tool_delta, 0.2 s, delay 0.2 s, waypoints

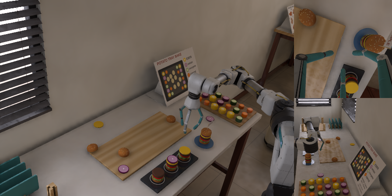R 313 1014 1302, 0 100 0, 60 0 -80, 64, tips 0 -39 199, 33 19 199, -33 19 200. Base. Camera 1113, 5 54 84, 100 -9 0

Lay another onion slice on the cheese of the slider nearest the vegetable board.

R608448520500500501500t500500500i500499500m500500499 B500500500
